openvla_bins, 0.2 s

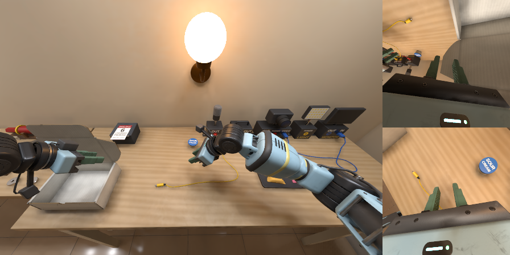R 11 126 545, -55 44 71, 41 -61 68, 32. L -330 103 440, 30 24 92, -88 -31 37, 32. Base. Head 0 41. Camera 1383, 0 -75 -66

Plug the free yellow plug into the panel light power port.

98 140 118 129 106 108 73 128 128 128 128 128 128 74 128 128 128 128 128
